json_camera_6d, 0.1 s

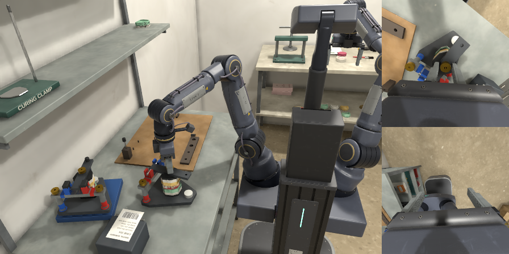R 667 -285 1292, 7 85 53, 96 8 -26, 110. L -75 140 1040, 7 85 52, 14 51 -85, 32. Base. Camera 799, -7 -85 -53
{"right": {"position": [0.667, -0.285, 1.292], "rotation": [0.267, -0.524, 0.809, 0.961, 0.081, -0.264], "gripper": 0.110}, "left": {"position": [-0.075, 0.140, 1.040], "rotation": [0.988, -0.135, 0.077, 0.136, 0.512, -0.848], "gripper": 0.032}, "base": [0.000, 0.000, 0.000]}

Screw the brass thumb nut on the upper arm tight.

{"right": {"position": [0.667, -0.285, 1.292], "rotation": [0.266, -0.525, 0.809, 0.961, 0.082, -0.264], "gripper": 0.110}, "left": {"position": [-0.075, 0.140, 1.041], "rotation": [0.988, -0.134, 0.076, 0.135, 0.512, -0.848], "gripper": 0.018}, "base": [0.000, 0.000, 0.000]}
